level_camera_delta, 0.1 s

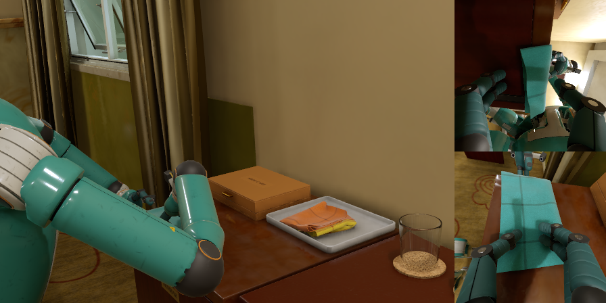R -166 500 1225, -26 69 67, 83 -19 52, 26, tips 0 -22 146, 12 21 147, -12 22 146. L -258 546 1375, 59 9 -80, 5 -100 -7, 79, tips 0 49 146, 12 -48 147, -12 -48 147. Base. Camera 520, -2 26 97, 100 7 0

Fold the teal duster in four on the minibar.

R501502497500500500501t500499501i500500500m500500500 L500500500500500500501t500500500i500500500m500500500 B500500500
